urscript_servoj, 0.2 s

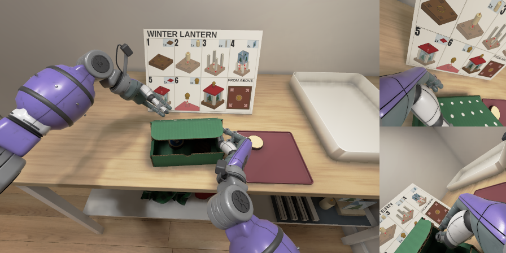R joints 25 12 -35 116 -57 -55 145, 520 -74 110, 87 44 -22, 45 -89 0, 0, tips 15 38 124, 17 51 125, 6 46 63, -10 43 55. L joints 82 35 -46 73 84 -73 60, 594 100 124, -33 -80 -49, -76 -8 64, 90, tips 15 6 125, 21 -99 125, 4 -100 125, -13 -99 122. Torso joints 394. Base. Head 3 48. Camera 177 4 512, 67 3 -74, 5 -100 0
servoj([0.4406, 0.2145, -0.6158, 2.0326, -0.9982, -0.9666, 2.5229]) # right
rq_move(255) # right
set_thumb([0.015, 0.038, 0.124]) # right
set_index([0.017, 0.051, 0.125]) # right
set_middle([0.006, 0.046, 0.063]) # right
set_ring([-0.010, 0.043, 0.055]) # right
servoj([1.4287, 0.6035, -0.7946, 1.2825, 1.4648, -1.2762, 1.0524]) # left
rq_move(15) # left
set_thumb([0.015, 0.006, 0.125]) # left
set_index([0.021, -0.099, 0.125]) # left
set_middle([0.004, -0.100, 0.125]) # left
set_ring([-0.013, -0.099, 0.122]) # left
set_torso([0.394])
set_base([0.000, 0.000, 0.0000])
set_head([0.0507, 0.8397])

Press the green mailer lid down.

servoj([0.4405, 0.2166, -0.6145, 2.0293, -0.9879, -0.9696, 2.5156]) # right
set_thumb([0.019, 0.067, 0.111]) # right
set_index([0.022, 0.025, 0.111]) # right
set_middle([0.006, 0.045, 0.064]) # right
set_ring([-0.010, 0.043, 0.056]) # right
servoj([1.4333, 0.5537, -0.8115, 1.2192, 1.4559, -1.2762, 1.0473]) # left
set_ring([-0.013, -0.100, 0.122]) # left
